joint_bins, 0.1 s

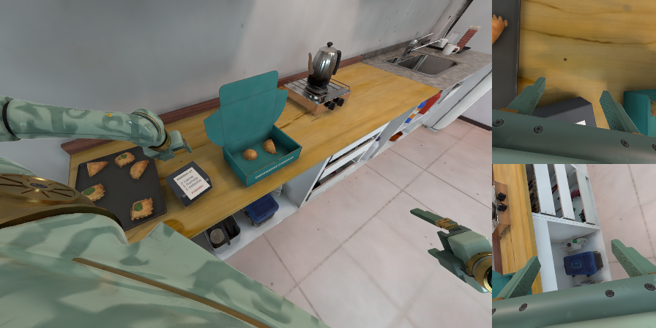R joints 12 73 -31 126 45 -50 -67, 453 -318 107, 71 20 -67, -38 -70 -61, 110. L joints 31 96 -53 130 69 -71 -60, 357 458 113, 38 22 -90, 73 -67 14, 84. Torso joints 419. Base. Head 28 50. Camera 108 36 552, 57 30 -77, 47 -88 0

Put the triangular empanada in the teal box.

128 128 128 128 128 128 128 255 132 139 116 120 135 147 110 196 128 128 128 128 128 128
